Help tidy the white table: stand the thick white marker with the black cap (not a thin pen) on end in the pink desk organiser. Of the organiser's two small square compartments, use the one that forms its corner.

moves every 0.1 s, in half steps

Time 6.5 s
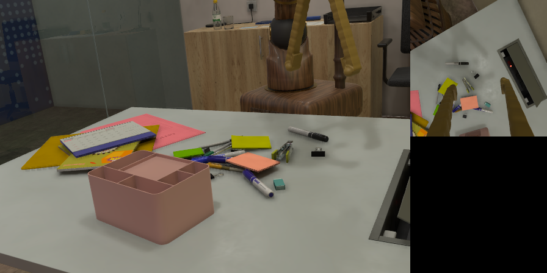C518 R561552514500600500564500423140

R500500500500500500460
R501500506500504500460
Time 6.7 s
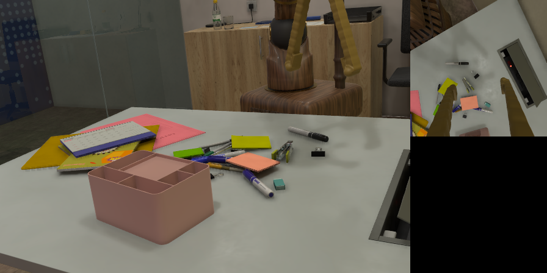C518 R561552514500600500564500423140

R502500515500510500460
R504500523498518501500
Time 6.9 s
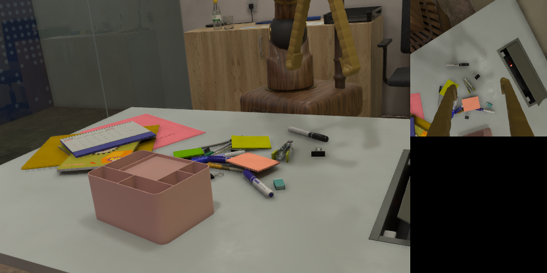C518 R562552516500600500560500420140

R506502526499526503500
R507506528498532504460
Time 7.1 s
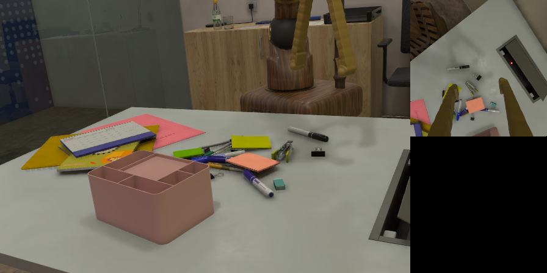C518 R563553519499600499551500414126

R507510531498534504460
R507510531499536503460
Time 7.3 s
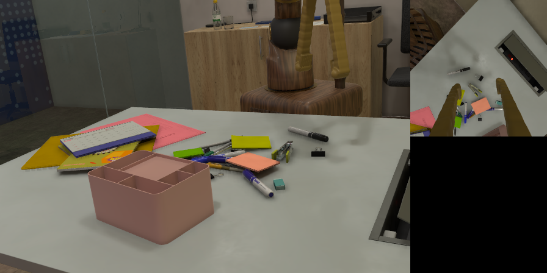C518 R563554521497600498542500409113

R507514531499538503460
R507518531500538504460
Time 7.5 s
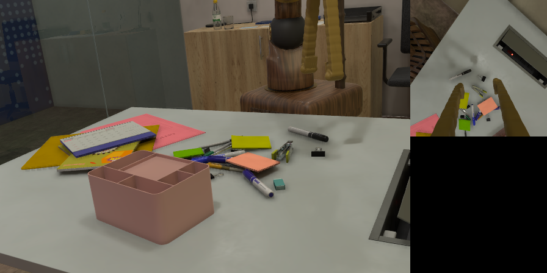C518 R564556526496600499525500403091

R507520528500538504460
R505522525499538503460
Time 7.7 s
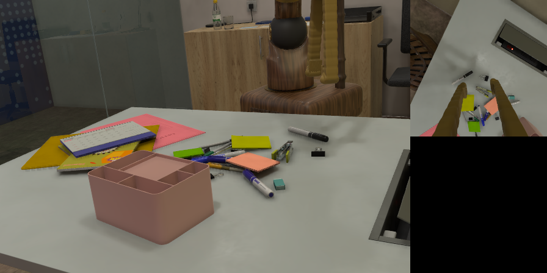C518 R565557528494600499515500401077

R504524523499538503465
R504526523500538504500
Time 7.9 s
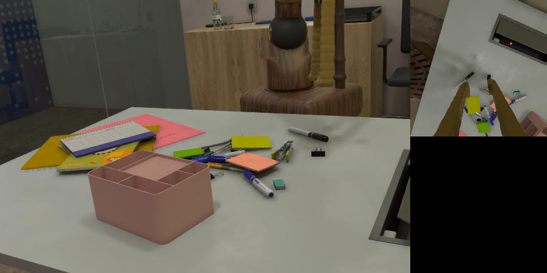C518 R565560530493600500500500400059

R506528522500536504500
R504528519502536503500
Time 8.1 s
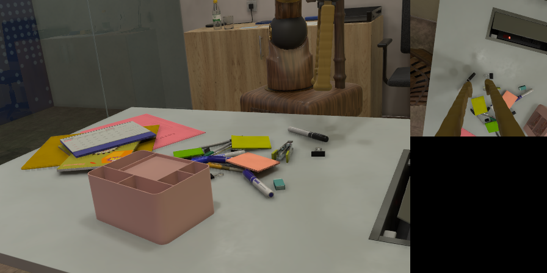C518 R566564533491600501483499401042

R503530517502538503500
R503532517502538503500
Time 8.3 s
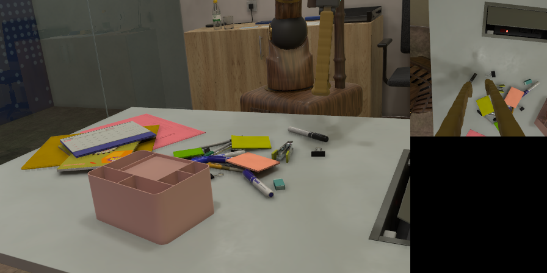C518 R566568535490599503468500405042

R502532515502538503500
R503532512502538503500
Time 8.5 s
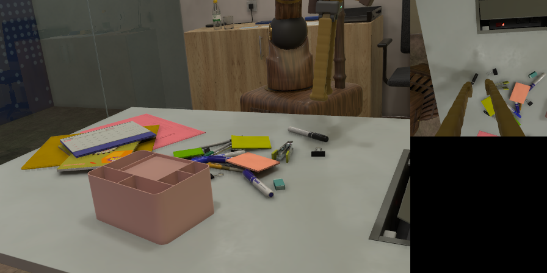C518 R566570536490599505458500409042

R503532512502538503500
R502534511502536503500
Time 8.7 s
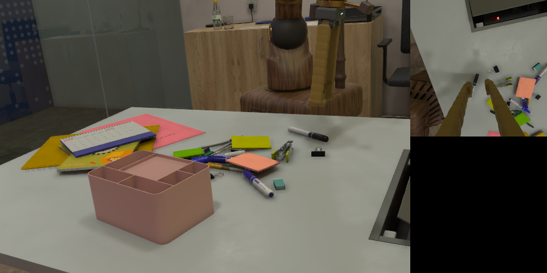C518 R567575538489599508443500418042

R502534508502536503500
R502532508502538503500
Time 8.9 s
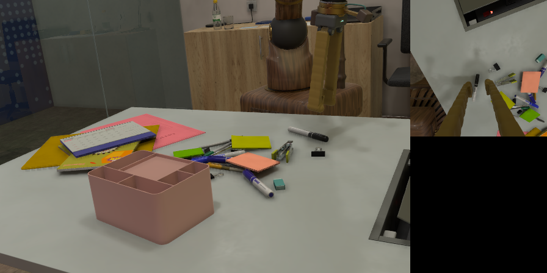C518 R567579539489599510432500427042

R502534508502538503500
R501532506503534501500
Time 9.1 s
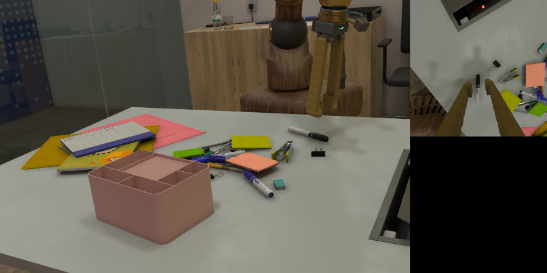C518 R567582539489599513422500437042

R502526503503526501500
R499520503501516502500
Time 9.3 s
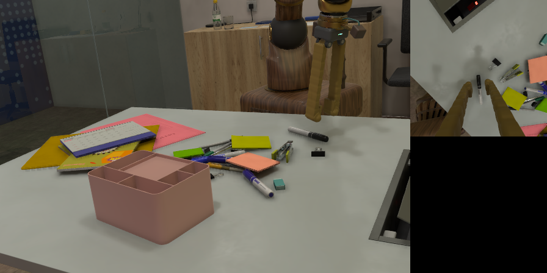C518 R567584540490599514418500443042

R499518503500508500500
R501512502500504500500
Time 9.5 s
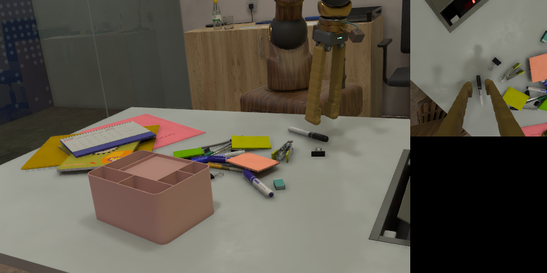C518 R567587540491598515416500446042

R500506500
R500502500
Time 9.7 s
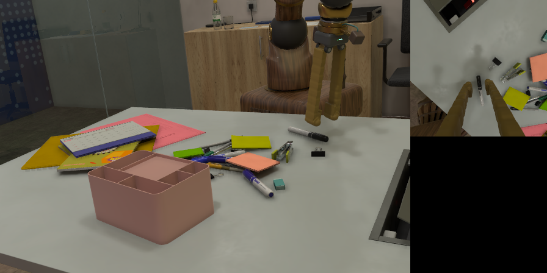C518 R567588540491598515415500447042

hold
hold
R500500500
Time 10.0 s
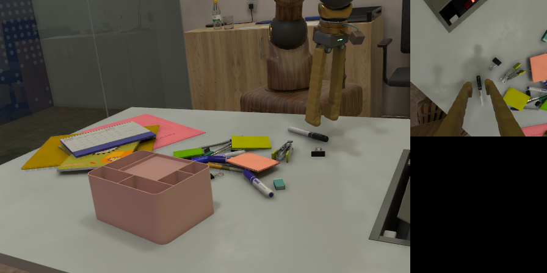C518 R567588540491598515415500447042

R498512501
R497524502
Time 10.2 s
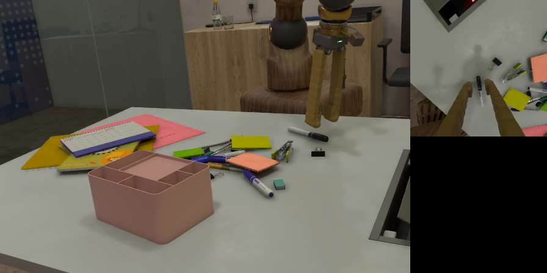C518 R567589540491598515415500447042

R498536501
R498542501
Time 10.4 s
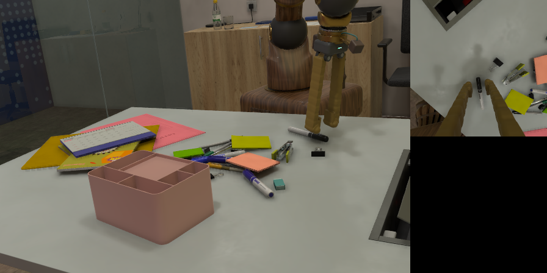C518 R567594540491598515415500447042

R498540501
R500530500
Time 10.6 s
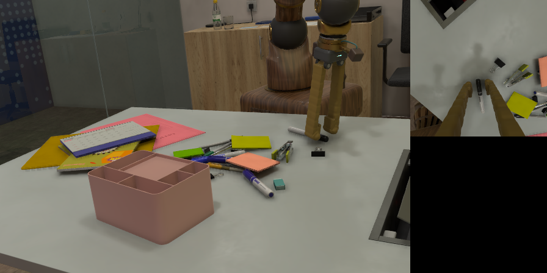C518 R567598540491598515416500446042

R500522500
R500514500
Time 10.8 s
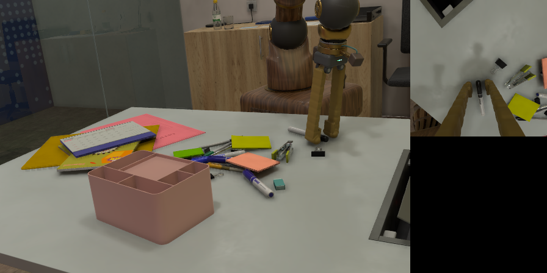C518 R567600540490598515416500446042

hold
hold
R500502500500502500490
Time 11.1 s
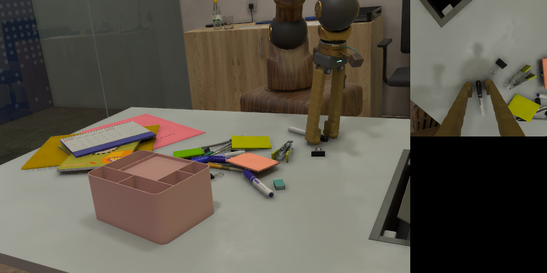C518 R567600540490598515416500446042

R500500500500502500490
R500502500500500500490
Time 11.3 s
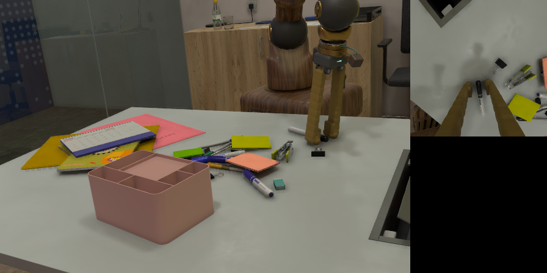C518 R567600540491598515415500447042

hold
hold
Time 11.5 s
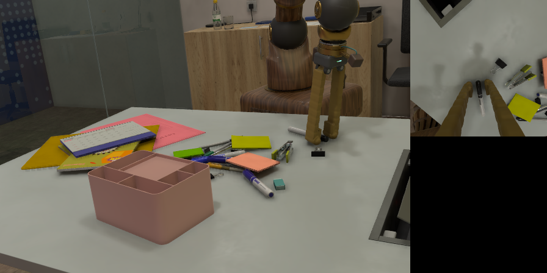C518 R567600540491598515415500447036

R501502502500500500464
hold
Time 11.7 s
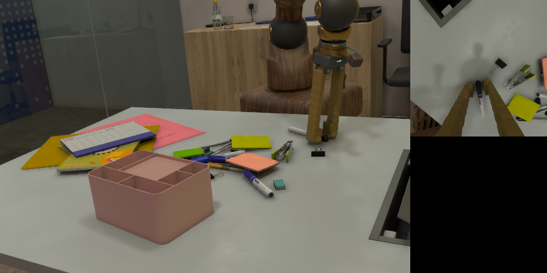C518 R567600540491598515415500447032

hold
hold
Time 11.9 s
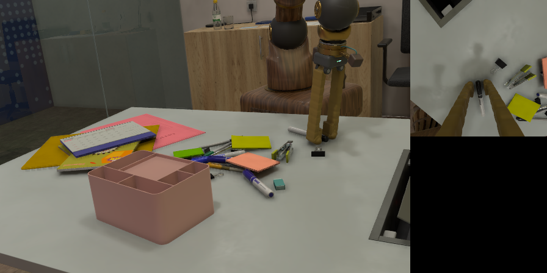C518 R567600540491598515415500447032

hold
R500502500
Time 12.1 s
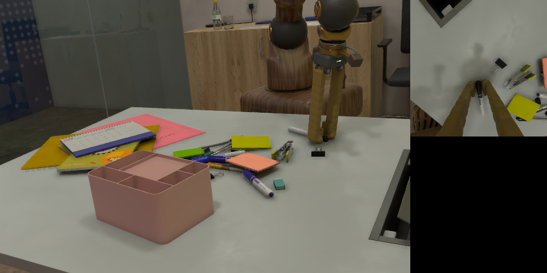C518 R567600540491598515415500447019

hold
hold
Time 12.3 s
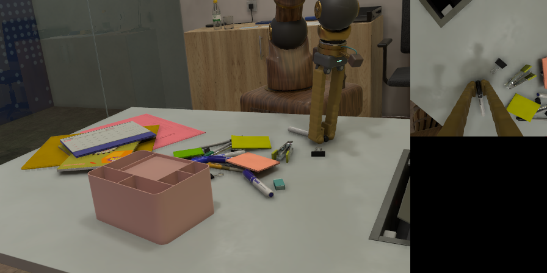C518 R567600540491598515415500447016

hold
hold
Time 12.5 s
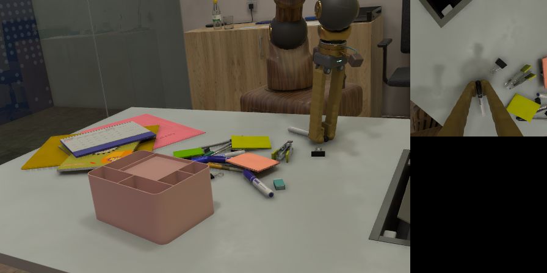C518 R567600540491598515415500447015

hold
hold
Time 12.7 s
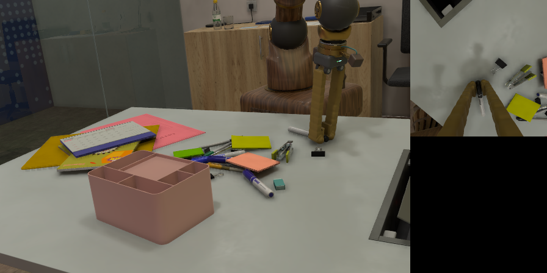C518 R567600540491598515415500447015

hold
R500488500
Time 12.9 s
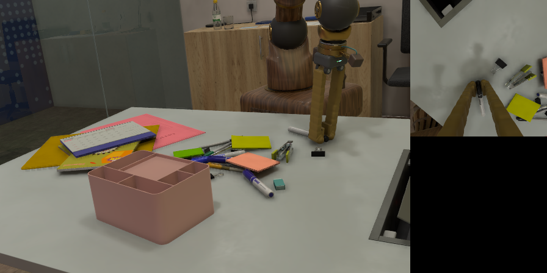C518 R567600540491598515415500447015

R499472498
R497450495496500498500
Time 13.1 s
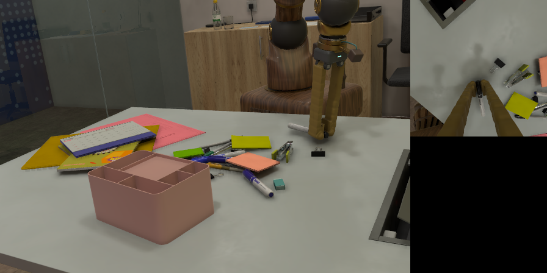C518 R567596540491599514415500447015

R492432491492500495500
R484416481485500490500
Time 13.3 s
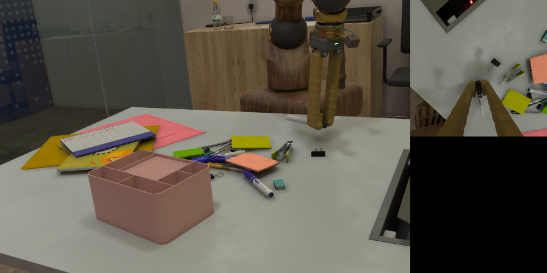C518 R566588539493599511415500447015

R478408474476500484500
R468406465471500482500
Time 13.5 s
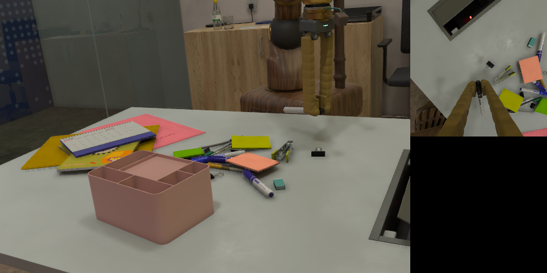C518 R563578535500600501415500447015

R460412456470500481500
R453420449470500481500
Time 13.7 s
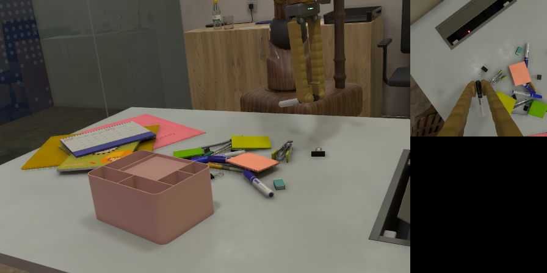C518 R558569530507599490415501447015

R450426443468500482500
R446432439468500482500
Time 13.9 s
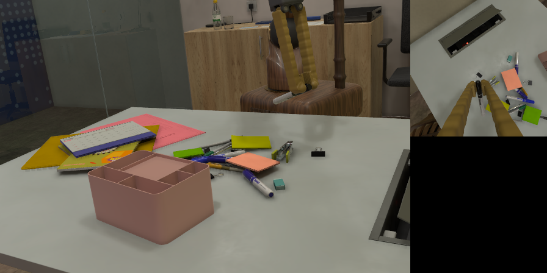C518 R552561524514597478415500447015

R441438435468500482500
R437446433468500482500
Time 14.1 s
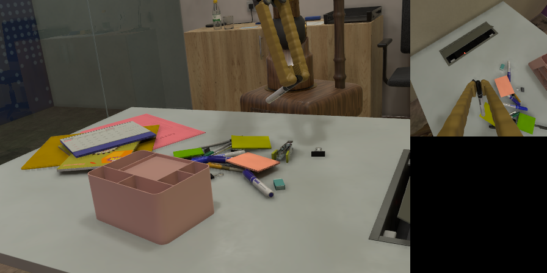C518 R546554517521592468416501446015

R436450431468502482500
R435456429467502480500
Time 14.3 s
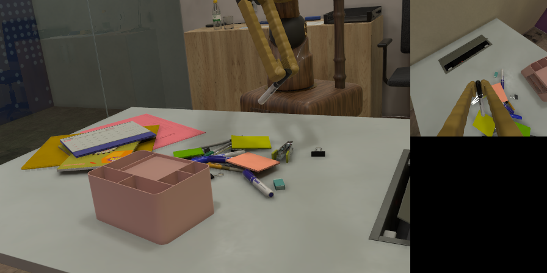C518 R538549509527586458415501447015

R434462428467500480500
R431466427467500480500
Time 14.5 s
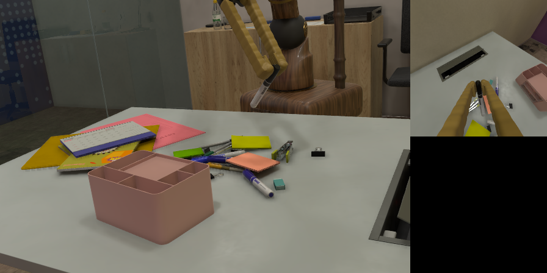C518 R531545502534579448416501447015

R430468425467502480500
R429476423465502481500
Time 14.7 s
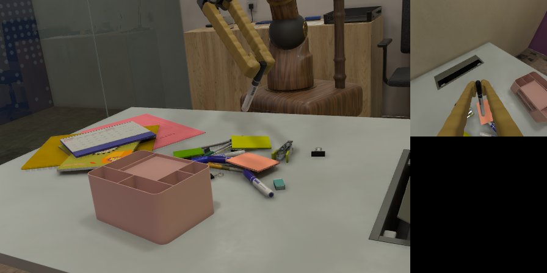C518 R525543496538572442415501447015

R429480423467502483500
R429484423467500480500
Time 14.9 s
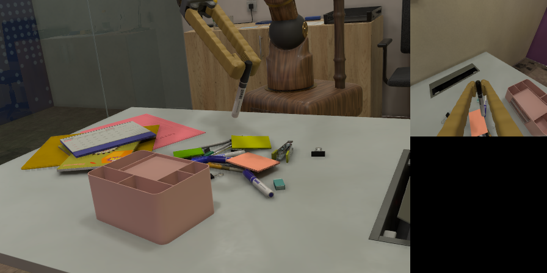C518 R515540485543559432415500447015

R429488423467500480500
R427494424467502480500
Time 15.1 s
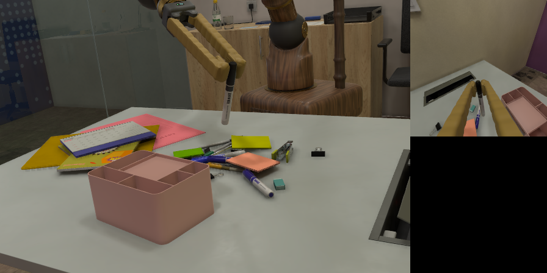C518 R507539477547548426416500446015

R429498423467502480500
R429504423464502479500
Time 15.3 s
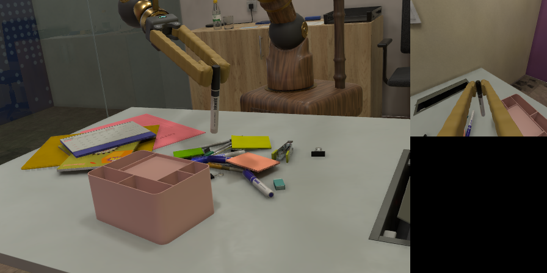C518 R501539471549539423416500446015

R431510427467502480500
R444512440475502485500
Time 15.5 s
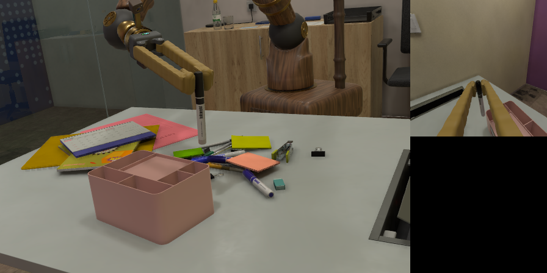C518 R491540461552524418416500446015

R459512454485502490500
R476508470491502493500
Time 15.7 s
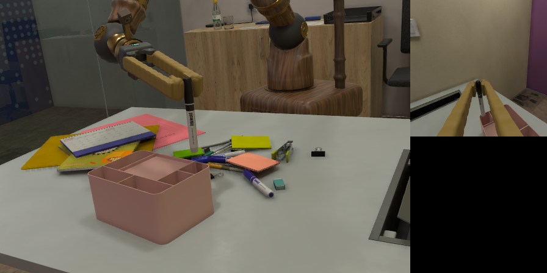C518 R487541457552519417415500447015

R487506482
R495504491
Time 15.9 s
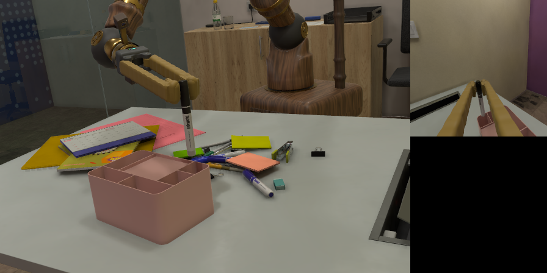C518 R486542455552517416415500447015

R498502497
hold
hold
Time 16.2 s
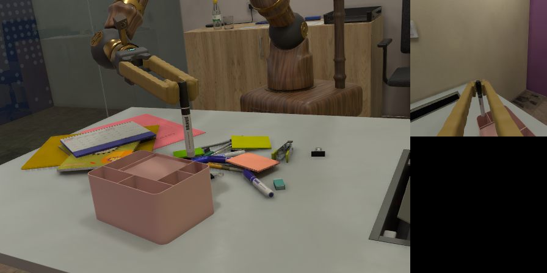C518 R486542455552517416415500447015

hold
R504512502
